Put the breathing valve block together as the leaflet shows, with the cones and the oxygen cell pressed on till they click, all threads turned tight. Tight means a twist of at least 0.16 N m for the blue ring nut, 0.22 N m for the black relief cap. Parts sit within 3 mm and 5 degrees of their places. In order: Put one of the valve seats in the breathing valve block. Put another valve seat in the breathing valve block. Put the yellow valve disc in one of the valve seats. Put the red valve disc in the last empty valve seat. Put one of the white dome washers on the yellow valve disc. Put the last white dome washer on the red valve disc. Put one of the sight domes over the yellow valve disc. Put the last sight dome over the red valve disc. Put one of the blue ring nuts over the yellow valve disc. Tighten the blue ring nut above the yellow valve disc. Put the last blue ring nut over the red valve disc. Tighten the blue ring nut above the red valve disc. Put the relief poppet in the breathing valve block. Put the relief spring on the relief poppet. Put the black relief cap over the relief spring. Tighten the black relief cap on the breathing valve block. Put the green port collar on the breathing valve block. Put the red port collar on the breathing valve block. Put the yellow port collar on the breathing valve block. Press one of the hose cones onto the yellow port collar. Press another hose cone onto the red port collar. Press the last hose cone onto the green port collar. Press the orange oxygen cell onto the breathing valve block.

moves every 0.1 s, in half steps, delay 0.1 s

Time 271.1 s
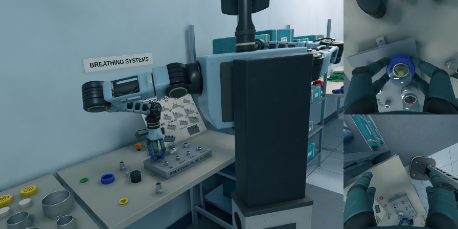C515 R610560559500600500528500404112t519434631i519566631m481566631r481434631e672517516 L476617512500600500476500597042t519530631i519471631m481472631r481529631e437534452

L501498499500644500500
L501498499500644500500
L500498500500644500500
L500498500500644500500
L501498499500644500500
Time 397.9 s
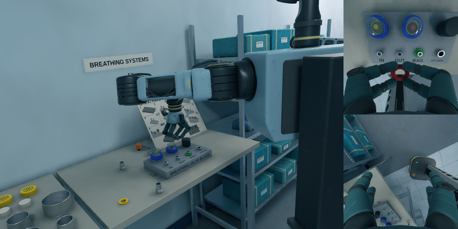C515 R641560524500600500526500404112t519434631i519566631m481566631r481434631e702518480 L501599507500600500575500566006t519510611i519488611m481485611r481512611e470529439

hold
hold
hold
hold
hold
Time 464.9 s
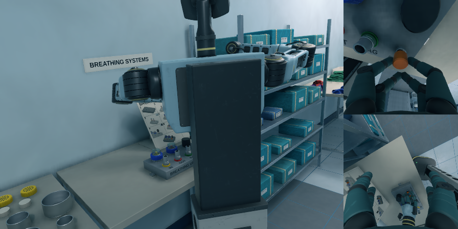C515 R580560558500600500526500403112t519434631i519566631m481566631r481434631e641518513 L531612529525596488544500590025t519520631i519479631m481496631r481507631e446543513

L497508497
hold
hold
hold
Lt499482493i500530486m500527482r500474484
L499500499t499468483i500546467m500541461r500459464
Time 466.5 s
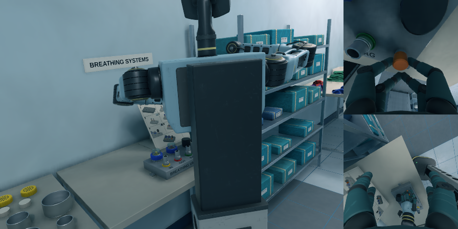C515 R580560557500600500526500403112t519434631i519566631m481566631r481434631e641518514 L531615529524596488544500590021t519518629i519480630m481498630r481506630e447544513

L494528497t500462475i500552453
L494528497
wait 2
L494516497
L494506497
L494498497
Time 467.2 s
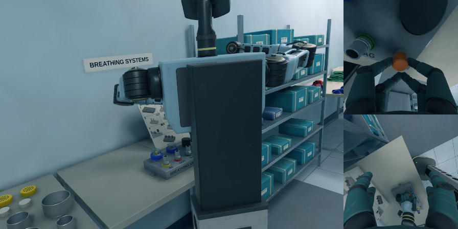C515 R580560558500600500526500403112t519434631i519566631m481566631r481434631e641518514 L531615529524596488544500590021t519518629i519480630m481498630r481506630e447544514

L494492497
L494492497
hold
hold
hold
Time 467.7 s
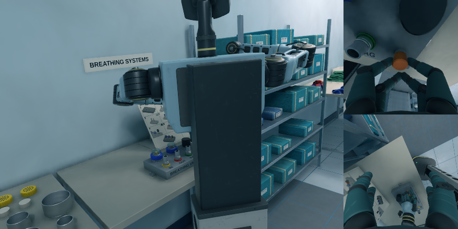C515 R580560558500600500526500403112t519434631i519566631m481566631r481434631e641518513 L531615529525596487544500590022t519518629i519480630m481498630r481506630e446544513

hold
Lt500478490i500534482m500531476r500469478
Lt499500500i500499500m500501500r500501500
Lt500502500i500498500m500498500r500502500
Lt500504500i500496500m500496500r500504500
L497496497t500509500i500491500m500485500r500514500
Lt500511501i500491500m500479500r500517500
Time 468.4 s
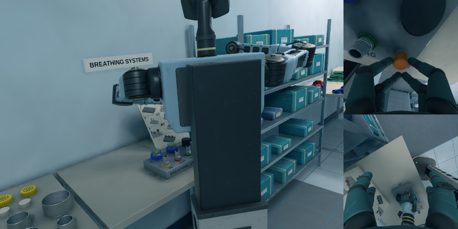C515 R580560558500600500526500403112t519434631i519566631m481566631r481434631e641518513 L530614529525596488544500590032t519524630i519475631m481492631r481512631e446544513

Li500496500m500481500
Lt500501501i500501501
L499492499t500496501r500504500
L499476499
L491454492501504501500t500512500i500487500m500485500r500515500
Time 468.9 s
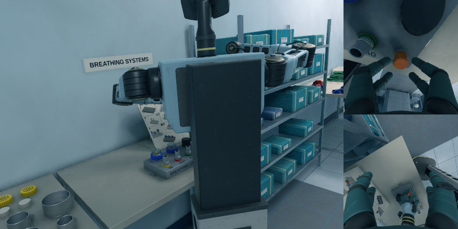C515 R580560558500600500526500403112t519434631i519566631m481566631r481434631e641518513 L531613529525596488544500590039t518528631i519472631m481474631r481526631e446543513

L476430482503510506500t500515500i500485500m500483500r500517500
L460414470506520511500
L446410461509530517500
L438412454513538521500r500503500
L433416452514542522500
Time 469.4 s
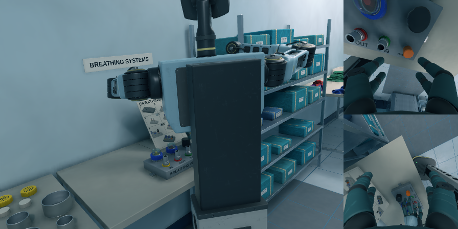C515 R580560558500600500526500403112t519434631i519566631m481566631r481434631e641518513 L523597524516598490556499583068t518543631i519458631m481457631r481543631e440534512

L431416450516542521500
L430418449516540521500
L437428453514534517500e464444474
L450444463510524513500
L468464475504514507500
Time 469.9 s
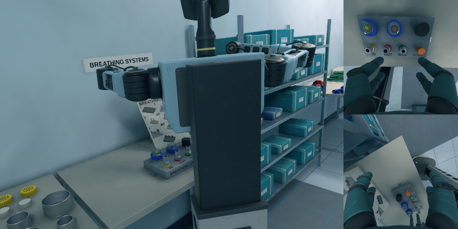C515 R580560558500600500526500403112t519434631i519566631m481566631r481434631e641518513 L509581515502600500576499565069t518543631i519458631m481457631r481543631e432522507

L484482488
hold
hold
hold
hold
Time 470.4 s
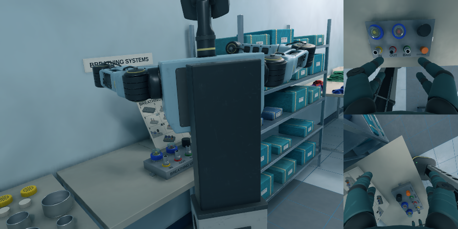C515 R580560558500600500526500403112t519434631i519566631m481566631r481434631e641518513 L507578513500600500578500563069t518543631i519458631m481457631r481543631e431520506

hold
hold
hold
hold
hold
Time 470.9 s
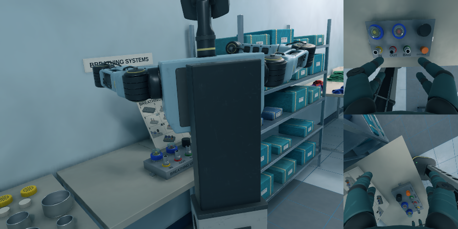C515 R580560558500600500526500403112t519434631i519566631m481566631r481434631e641518513 L507578513500600500578500563069t518543631i519458631m481457631r481543631e431520506

hold
hold
hold
hold
hold
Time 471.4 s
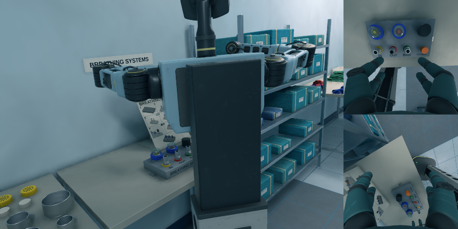C515 R580560558500600500526500403112t519434631i519566631m481566631r481434631e641518513 L507578513500600500578500563069t518543631i519458631m481457631r481543631e431520506

done
